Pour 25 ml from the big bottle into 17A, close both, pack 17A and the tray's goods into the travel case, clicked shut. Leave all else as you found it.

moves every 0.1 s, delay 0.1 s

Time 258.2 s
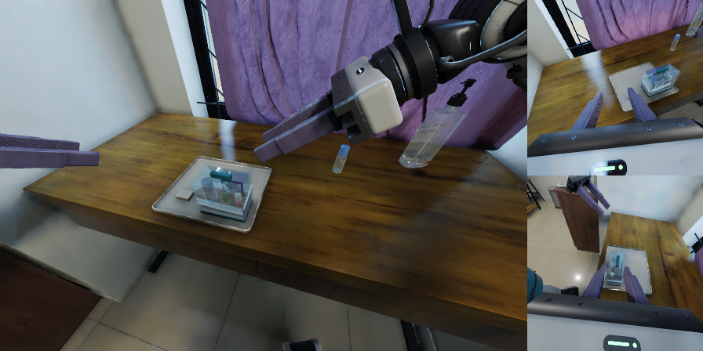C542 R497540311424562520525500597040e616523278 L417545314539557572588500452059e361536203 E494542

hold
hold
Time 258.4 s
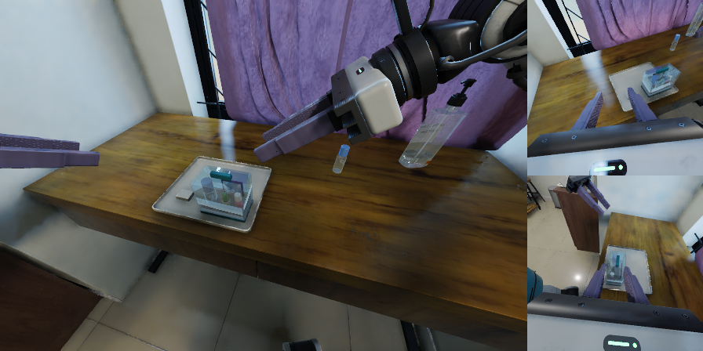C542 R497540311424562520525500597040e616523278 L417545314539557572588500452059e361536203 E494542

done
